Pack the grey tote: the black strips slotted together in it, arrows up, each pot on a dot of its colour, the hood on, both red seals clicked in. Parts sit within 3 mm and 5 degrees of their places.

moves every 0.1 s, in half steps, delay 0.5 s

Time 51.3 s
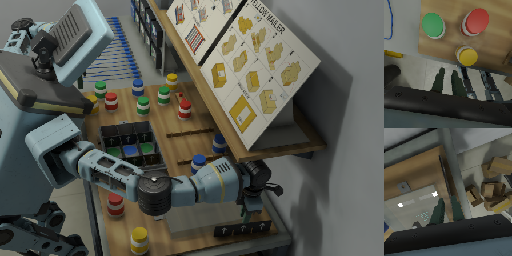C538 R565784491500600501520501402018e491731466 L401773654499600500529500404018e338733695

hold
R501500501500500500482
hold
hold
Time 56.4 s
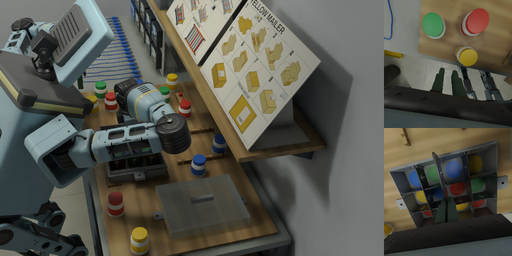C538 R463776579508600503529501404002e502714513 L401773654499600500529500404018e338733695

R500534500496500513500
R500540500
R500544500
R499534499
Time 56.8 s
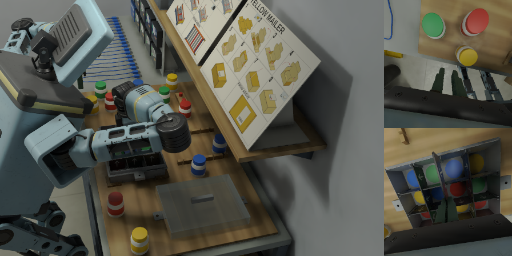C538 R462778579506600503529501404002e502715514 L401773654499600500529500404018e338733695

R499524499
R499518499 L500500500
R500512500
hold
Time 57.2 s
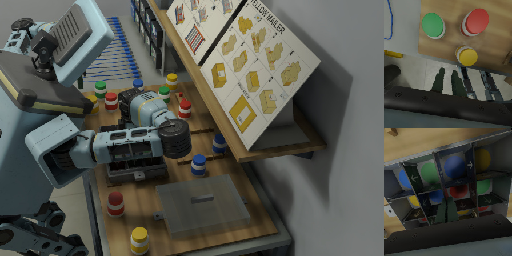C538 R462787579500600501529501404002e503720514 L401773654499600500529500404018e338733695

hold
R500500500500500500500
hold
hold
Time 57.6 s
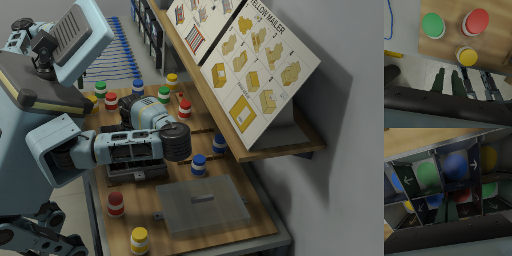C538 R462791579499600501529501404002e504723514 L401773654499600500529500404018e338733695

hold
R500500500500500500516
hold
hold
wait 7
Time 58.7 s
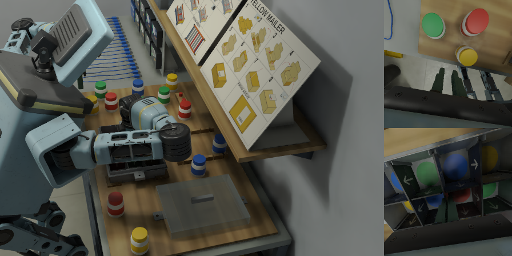C538 R462791579499600501529501404015e504723514 L401773654499600500529500404018e338733695

R500486500501500499500 L521502487500500500540
R500472500 L540504474500500500540
R501464499 L548504469500500500540
R501462499 L545502472
R501462499 L531502480
R504462493 L518502487
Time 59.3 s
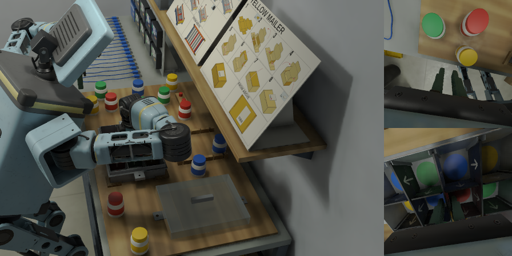C538 R462789579500600501530501404018e504722514 L402773653500600500530500404028e340733695

R517466472 L510502493
R530470448e493490428 L507500496
R541478428e487498405
R546488419
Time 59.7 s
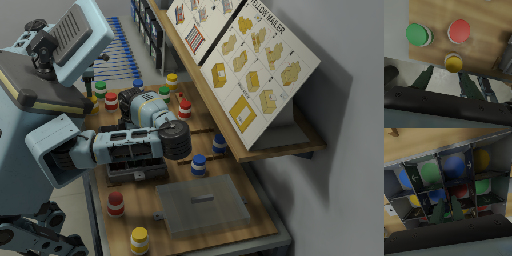C538 R463781579500600501529501404018e503718512 L411773647499600500530500404068e353733695

R549492416
R549492416
R548490415
R548490418
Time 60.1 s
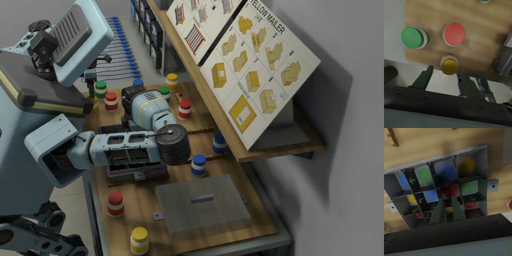C538 R469775568500600501529501404018e501717497 L413774646500600500529500404068e356733695

R542492426
R535494439
R525496460
R514498477
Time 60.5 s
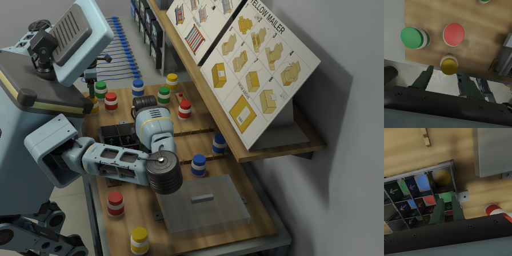C538 R479773550500600502529502404018e494723473 L413774646500600500530500404068e356733695

R506498489
hold
hold
hold
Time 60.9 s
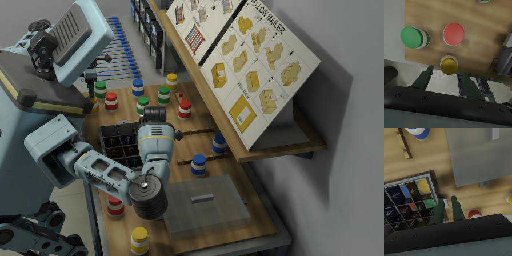C538 R487771536500600502529502404018e486728459 L413774646500600500529500404068e356733695

L500522497
L499542496
L499546499
L500536500
L500524500
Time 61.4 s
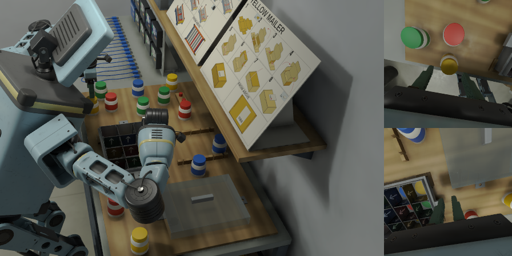C538 R488771535500600501529501404018e485729458 L413774646500600500530500404068e356733695

L500514500
L501506501
hold
L500500500
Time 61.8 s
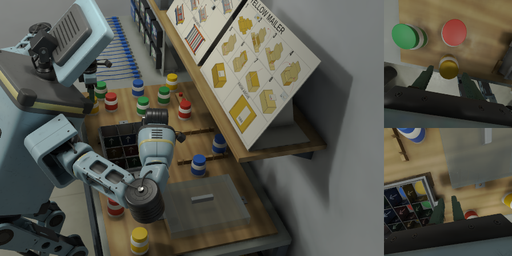C538 R488771535500600501529501404018e485729458 L413781646499600500529500404068e355738695

L500500500500500500471
hold
hold
L500500500
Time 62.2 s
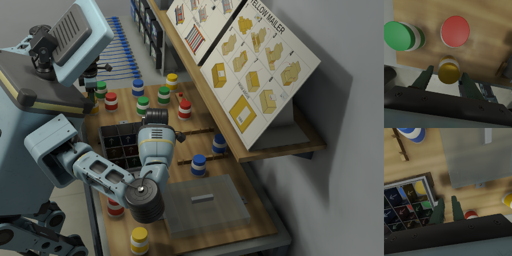C538 R488771535500600501529501404018e485729458 L413784646500600500529500404068e355739695

hold
hold
hold
L500500500500500500490
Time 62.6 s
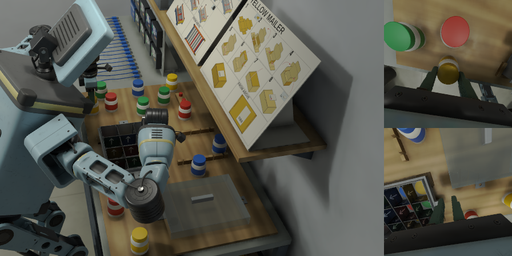C538 R488771535500600501529501404018e485729458 L413784646500600500529500404046e355739695

L500496500
L500476497e501480501
L504452493
L518436479
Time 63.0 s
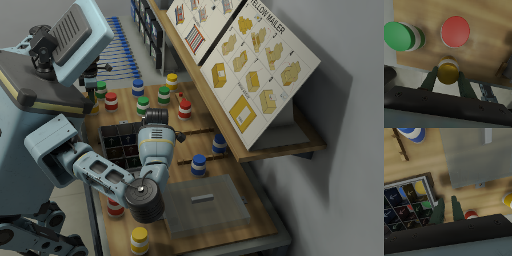C538 R488771535500600501529501404018e485729458 L413784646499600500529501404046e355739695

L535430462500502500500
L554442443
L563464433
L568482429e597476461
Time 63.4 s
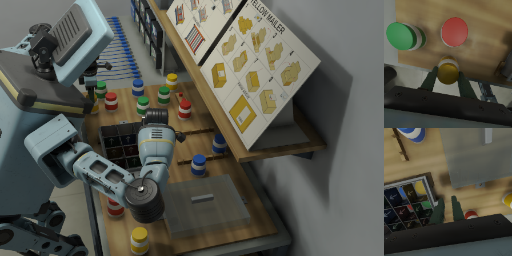C538 R488771535500600501529501404018e485729458 L413779645500600500530500404046e356735695

L569490428
L570492426
L569494425
L569492428
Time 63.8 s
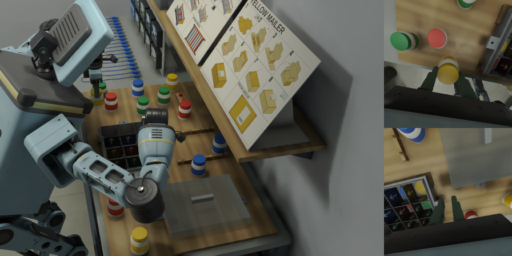C538 R488771535500600501529501404018e485729458 L424767634499600501529501404046e375729690

R500500500 L569492428e573486435
L561494436e559486440
L549496447e546490448
L534498466e530496465
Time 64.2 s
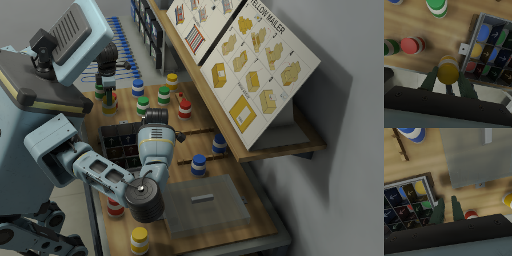C538 R488771535500600501529501404018e485728458 L439766618499600501529501404046e395725678

L518502482e515502482
L507506493e504504496
L501506499e501502499
L500504500e500500500
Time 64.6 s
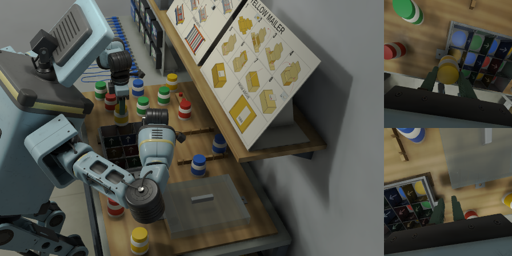C538 R488771535500600501529501404018e485729458 L452765604499600501529501404046e409723665

hold
hold
hold
L499514504
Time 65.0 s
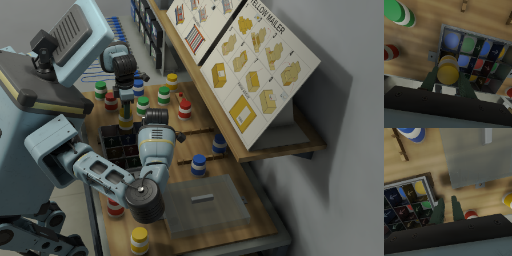C538 R488771535500600501529501404018e485729458 L455766602500600501529501404046e411723663

L499532507503500500500
L499538504
L499536501
L500544500
L500552500
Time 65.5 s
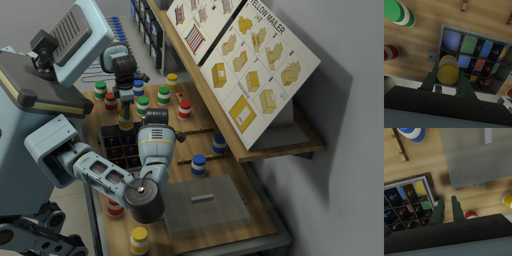C538 R488771535500600501529501404018e485729458 L455766602500600501529501404046e410724663

L500544500
L500528500
L500516500
L500508500500500500511
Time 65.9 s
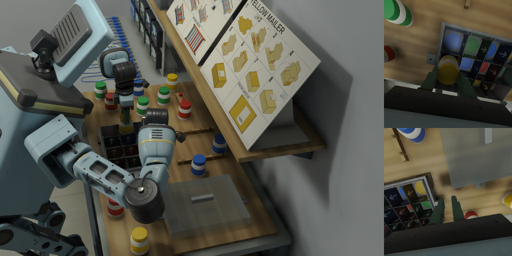C538 R488771535500600501529501404018e485729458 L455775603500600502529502404046e411729664

L501504501
hold
hold
hold
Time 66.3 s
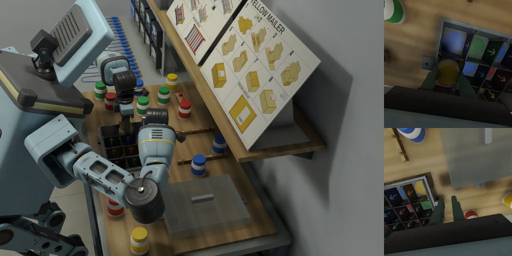C538 R488771535500600501529501404018e485729458 L455783603500600502529502404046e411733664

hold
L500490500500500500511
L500478500e499482501
Re500492500 L499474501e499478501
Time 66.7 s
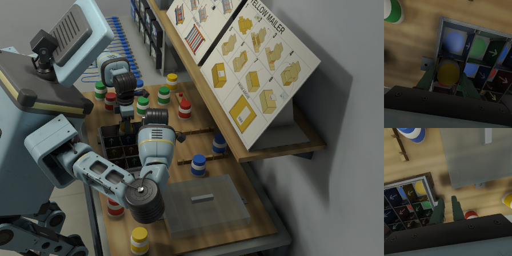C538 R488771535500600501529501404018e485729458 L455784603500600502529502404057e411734664

L496474504
L493478513
L490482521
L483482542
L472482565
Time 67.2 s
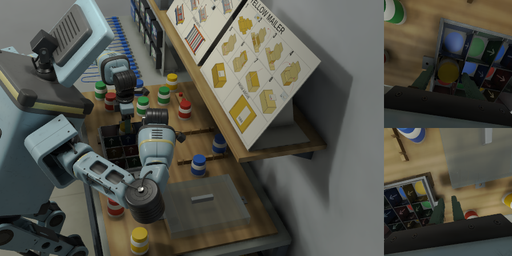C538 R488771535500600501529501404018e485728458 L455780603500600502529502404068e410731664

L464488585
L459494595e425502564
L458498596499500501500e417500561
L458500596
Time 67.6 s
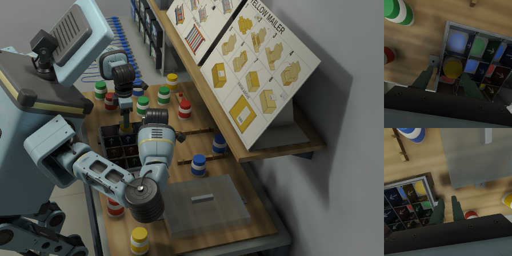C538 R488771535500600501529501404018e485728458 L452776608500600502529502404068e407729668

L459500598
L458502596500500500500
L465500581
L473500564
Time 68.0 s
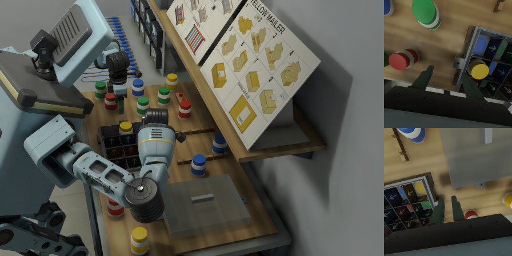C538 R488771535500600501529501404018e485728458 L444774628500600501529501404068e391729682

L483500540
L490500524
L496500513
L499500507
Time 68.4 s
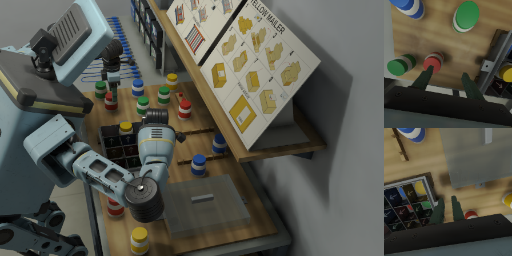C538 R488771535500600501529501404018e485728458 L435774648500600501529501404068e373731691

hold
L499500501
hold
hold
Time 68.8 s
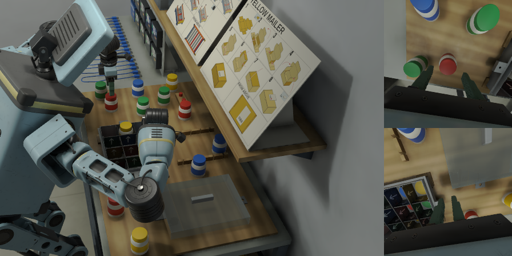C538 R488771535500600501529501404018e485727458 L432774654500600501529501404068e367732693

L500520497e499504501
L500540497499498501500e499514501
L500542497e494518503
L500534500
L500522500
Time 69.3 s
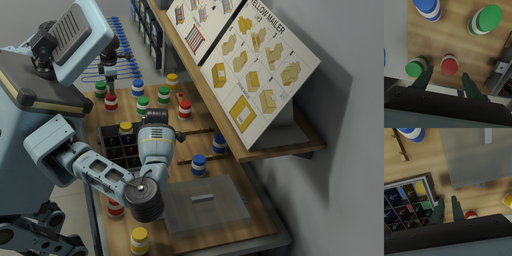C538 R488771535500600501529501404018e485727458 L432774655500600501529501404068e367732693

L500514500
L501506499
hold
L500500500
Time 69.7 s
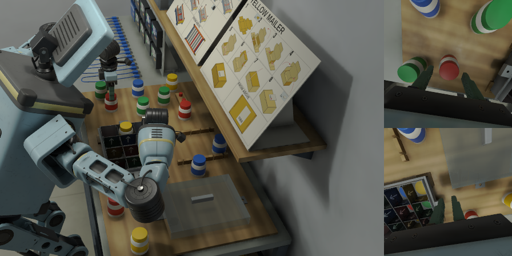C538 R488771535500600501529501404018e485728458 L432782654499600500530500404068e367735693

L500500500500500500471
hold
hold
hold
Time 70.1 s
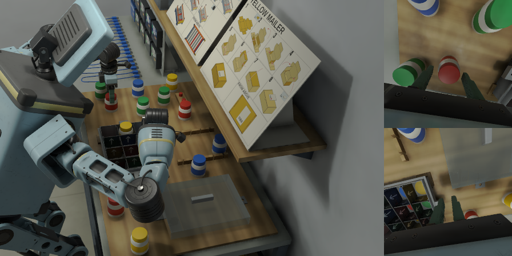C538 R488771535500600501529501404018e485728458 L432784654499600500530500404068e367736693

hold
hold
L499474499
L500446492500500500490
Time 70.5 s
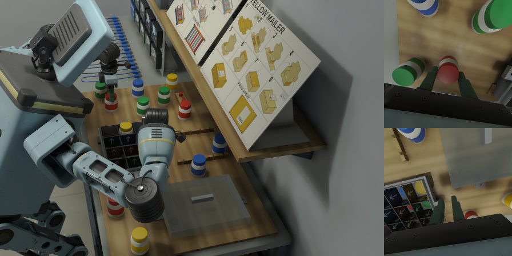C538 R488771535500600501529501404018e485728458 L432784654499600500530501404047e367736693

L504428465
L507426436
L511444412e559462477
L512468400e569470470
L512484394e572476464
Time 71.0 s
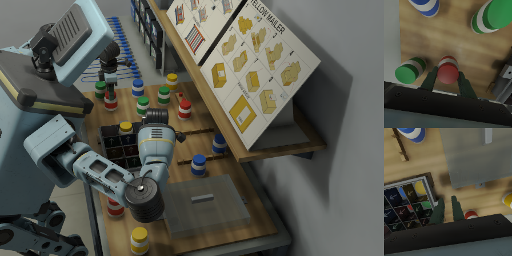C538 R488771535500600501529501404018e485728458 L432779654499600500530500404046e367733693

L512490391
L514492392
L514496392
L512492400499502499500
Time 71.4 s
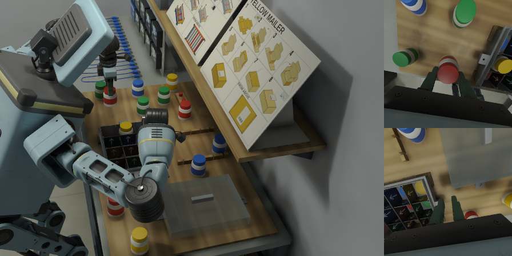C538 R488771535500600501529501404018e485728458 L434767636499600501530501405046e380726688

L510494411
L507496436e539484457
L506500460
L503504483
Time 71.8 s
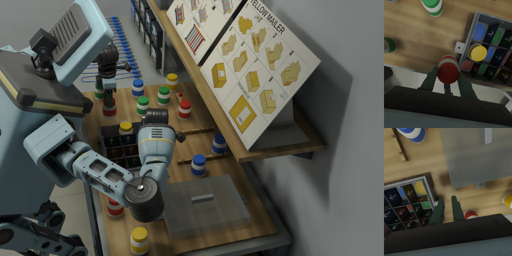C538 R488771535500600501529501404018e485727458 L437765612499600501530501405046e397722676

L501506496
L499506501
hold
L500500500
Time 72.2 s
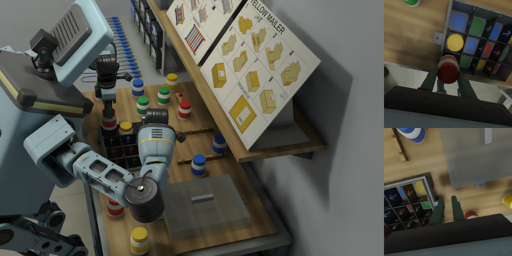C538 R488771535500600501529501404018e485728458 L439765598500600500529501404046e407720666

hold
hold
hold
L500514503501500501500
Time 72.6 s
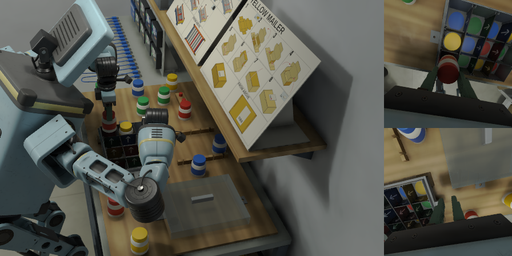C538 R488771535500600501529501404018e485728458 L439766597500600500529500404046e407720666

L500528503
L500534503
L500538503501500499500
L500544500
L500548500
L500540500
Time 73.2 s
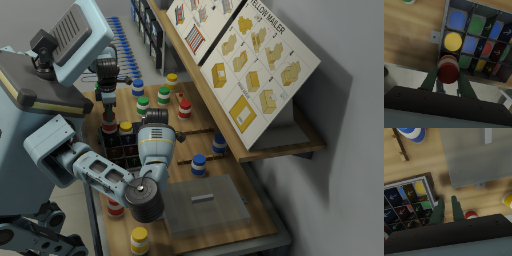C538 R488771535500600501529501404018e485728458 L439769597499600501529501404046e408722666

L500526500
L500514500
L500510500500500500510
hold
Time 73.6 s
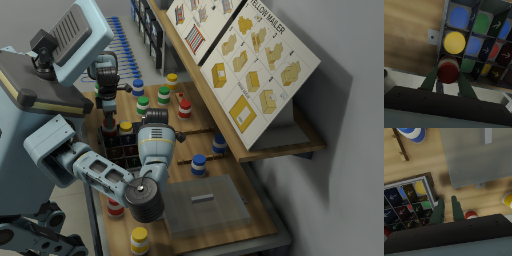C538 R488771535500600501529501404018e485728458 L439779598500600501529502404046e408728667

hold
hold
hold
hold
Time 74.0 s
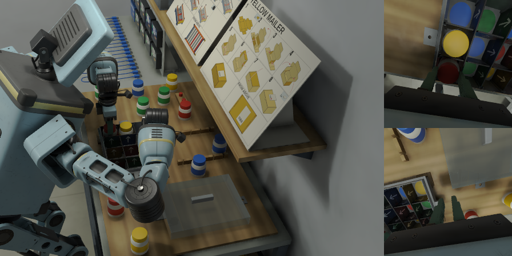C538 R488771535500600501529501404018e485728458 L439783598500600501529501404046e408731667

L500484500500500500511
L501468501e499474499
L506464511
L514468525
L528474551
L541480575
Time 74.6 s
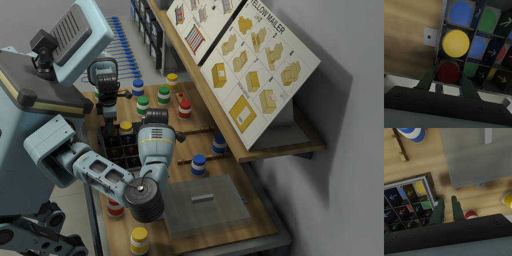C538 R488771535500600501529501404018e485728458 L439782598500600501529501404067e408730667

L547488589
L550496595
L551500596e475504523
L554500596499498499500e479502518
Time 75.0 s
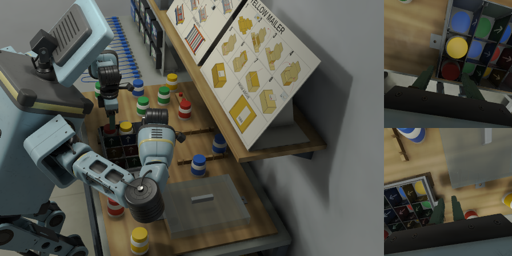C538 R488771535500600501529501404018e485728458 L442775604500600501529501404067e405726670

L553498595e484500513
L548498593e489500509
L543500579e499502501
L534502562e500504500
